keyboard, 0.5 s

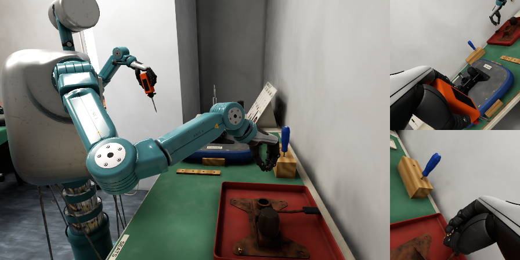R 195 322 600, 17 98 6, 93 -17 32, 1, tips 16 38 124, 24 56 126, 7 50 125. L -261 145 1226, 20 98 -6, -94 21 26, 36, tips 16 -22 124, 21 -72 126, 4 -73 125. Base. Camera 492, -2 32 95, 100 5 0

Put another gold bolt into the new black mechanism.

R> a13 r3 w114 i2 q3 l3 x1 L> x15
